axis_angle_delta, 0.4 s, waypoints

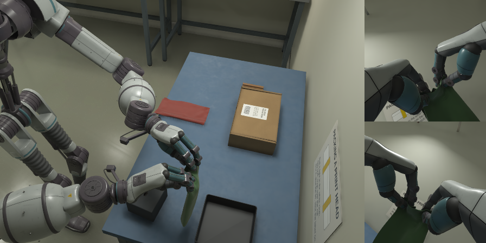R 812 -272 1138, 74 33 -58, 53 24 81, 0, tips 25 66 145, 31 81 158, 5 70 156. L 809 -196 1142, 74 -32 -59, -54 23 -81, 0, tips 23 -57 149, 31 -74 156, 6 -70 155. Base. Camera 950 -732 1939, -20 65 -74, 96 29 0

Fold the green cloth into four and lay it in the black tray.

right position: 0.1 -0.5 -0.1; rotation: -0.51 0.11 -0.85 0.1; thumb: 0.3 1.6 -1.0; index: 0.0 -1.4 -0.3; middle: 0.0 -0.2 -0.1
left position: 0.0 -0.4 0.0; rotation: -0.74 -0.67 0.06 0.1; thumb: 0.2 -1.0 -0.4; index: -0.1 0.6 -0.2; middle: 0.0 0.2 -0.1
base: 0.0 0.0 0.0
